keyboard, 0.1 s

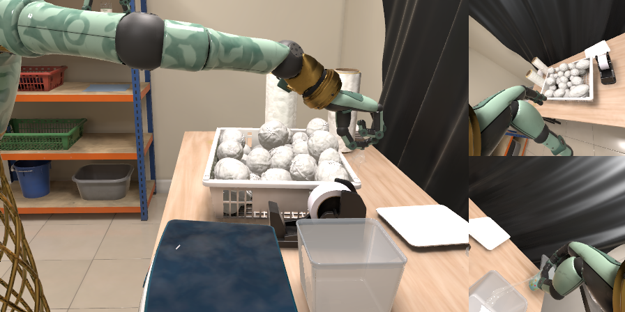R 215 214 682, 26 97 2, 96 -26 4, 0, tips 14 34 92, 16 43 91, 5 38 53. L -257 17 932, 0 100 0, -68 0 -73, 81, tips 13 10 103, 18 -89 104, 3 -89 105. Camera 502, 0 32 95, 100 -1 0

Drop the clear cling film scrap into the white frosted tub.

R> d2 w1
